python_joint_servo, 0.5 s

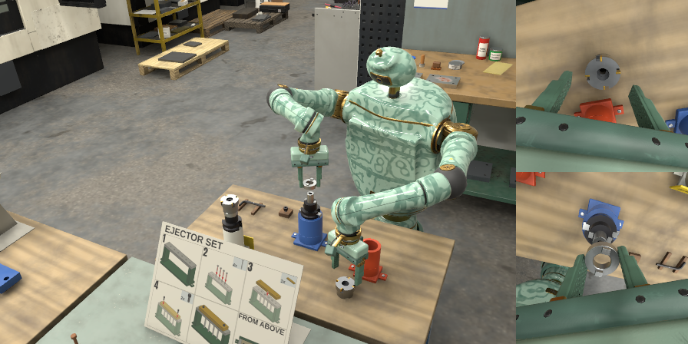R joints 123 11 -94 79 -108 116 -17, 515 -20 225, 0 0 -100, 72 -70 -1, 43. L joints 108 26 -105 63 -111 100 -4, 634 220 82, 1 1 -100, -14 -99 -2, 80. Torso joints 260. Base. Camera 1471 815 1035, -57 -64 -52, -72 69 -6
right.servo_j([2.139, 0.199, -1.642, 1.372, -1.877, 2.017, -0.294])
right.gripper.move(0.043)
left.servo_j([1.894, 0.462, -1.826, 1.093, -1.932, 1.744, -0.070])
left.gripper.move(0.080)
torso.move(0.260)
base.move(0.000, 0.000, 0.000)

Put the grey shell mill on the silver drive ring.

right.servo_j([2.124, 0.189, -1.647, 1.358, -1.882, 2.001, -0.304])
right.gripper.move(0.033)
